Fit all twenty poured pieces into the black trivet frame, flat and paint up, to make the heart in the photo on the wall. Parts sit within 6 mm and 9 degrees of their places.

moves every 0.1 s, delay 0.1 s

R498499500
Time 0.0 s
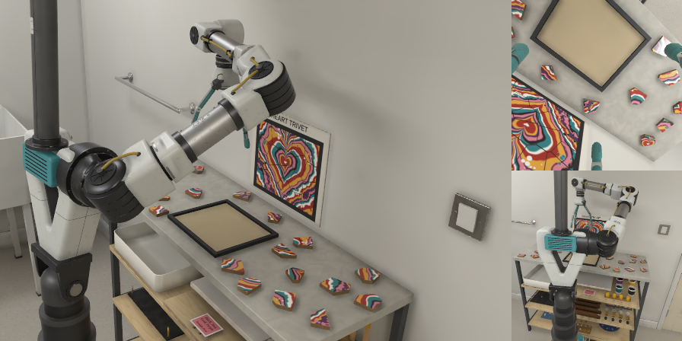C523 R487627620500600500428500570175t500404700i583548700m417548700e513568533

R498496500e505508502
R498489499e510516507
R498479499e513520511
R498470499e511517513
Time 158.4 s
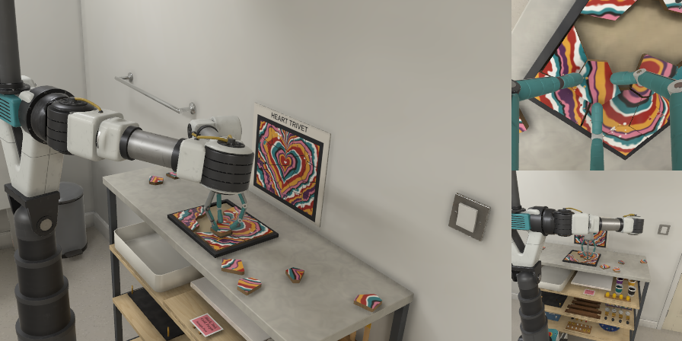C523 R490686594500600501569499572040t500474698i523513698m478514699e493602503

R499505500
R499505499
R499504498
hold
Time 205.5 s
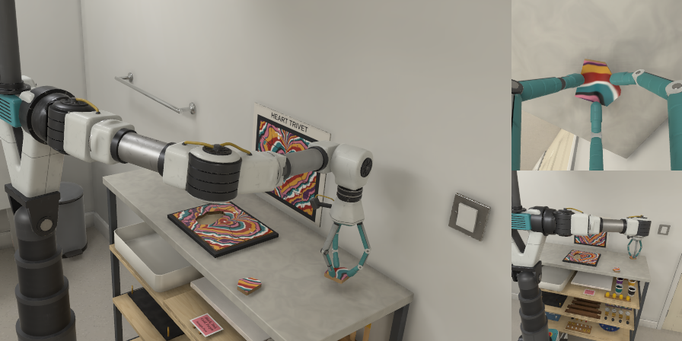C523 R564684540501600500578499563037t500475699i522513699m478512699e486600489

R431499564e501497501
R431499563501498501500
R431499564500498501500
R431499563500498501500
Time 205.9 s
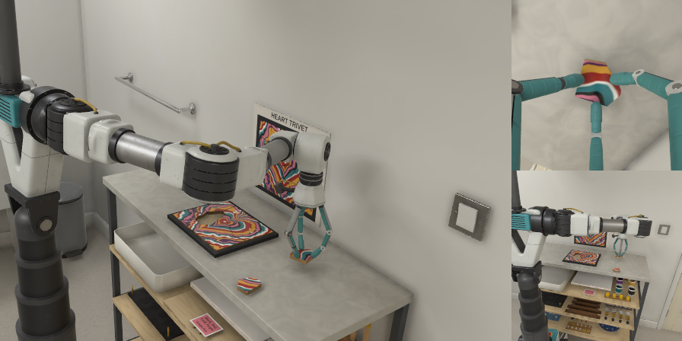C523 R543684561501600500576499565037t500475699i522513699m478512699e486600488

R432499564500497501500
R432499563
R431499564501497501500e516503535
R431499564e517501541
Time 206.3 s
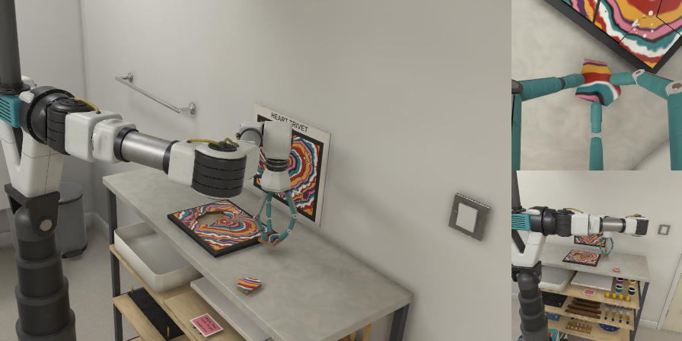C523 R522684581501600499575500567037t500475699i522513699m478512699e490601496

R431499564501498500500
R432500563500498500500
R434502561500497500500
R437504558
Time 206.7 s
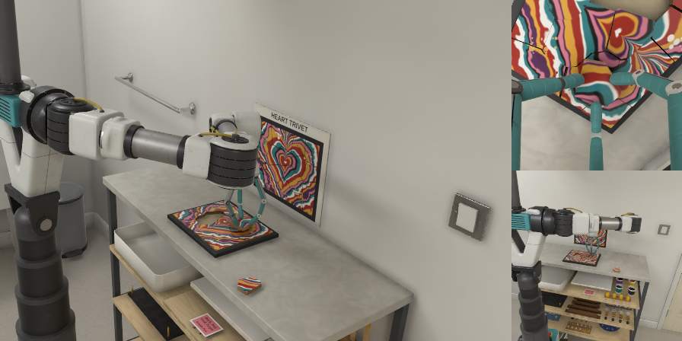C523 R501684602501600500573499568037t500475699i522513699m478512699e496602511

R447504548e508506550
R462503534
R477501520
hold
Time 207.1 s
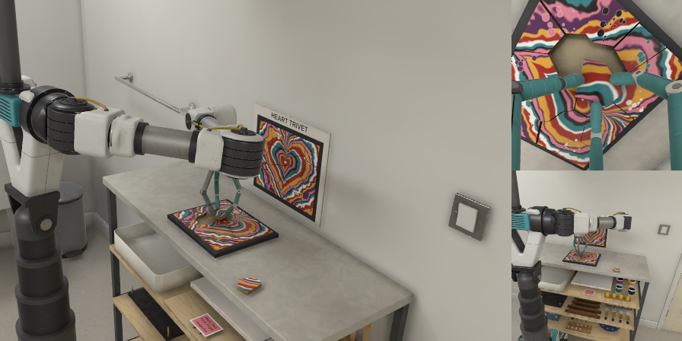C523 R484686618501600499572500570037t500475699i522513699m478512699e499604529

R495500503501499501500
hold
hold
hold
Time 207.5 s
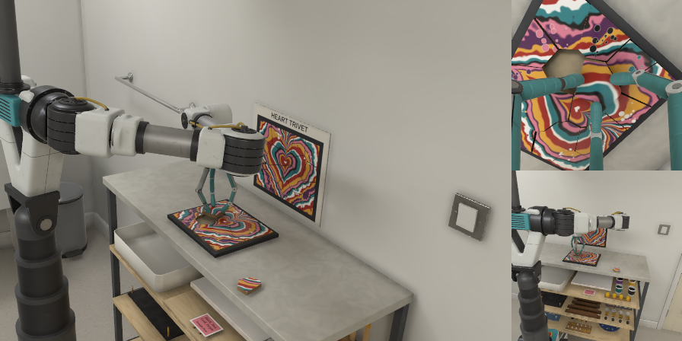C523 R482686620500600500571500570037t500475699i522513699m478512699e499604531

hold
R498498500
R498499500
R499499500500499500500
R500500500500498501500
R500501500
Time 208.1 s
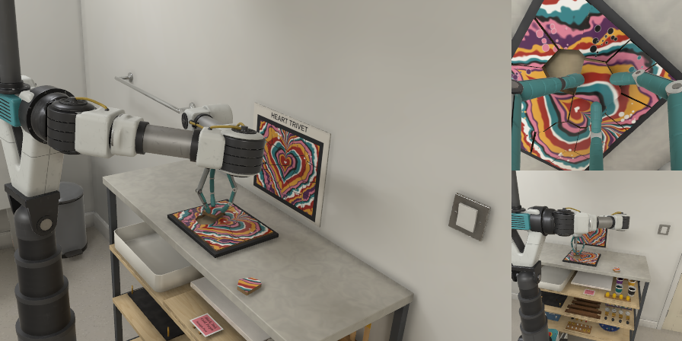C523 R482686620500600500571500571037t500475699i522513699m478512699e499604531

R499502500
R499503500
R498504500
R499504500
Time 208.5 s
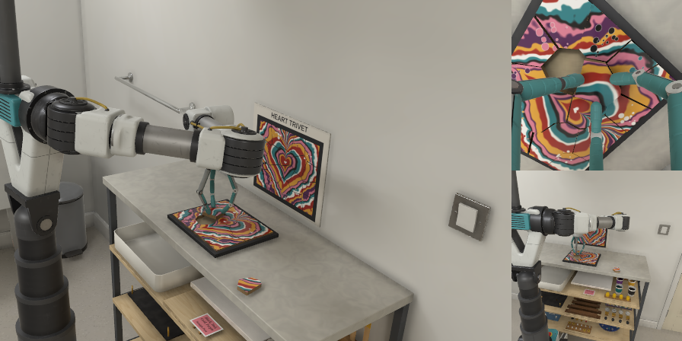C523 R482687620499600500570501572037t500475699i522513699m478512699e499605531

R499504500
R500503501500501500500
R500502501
hold
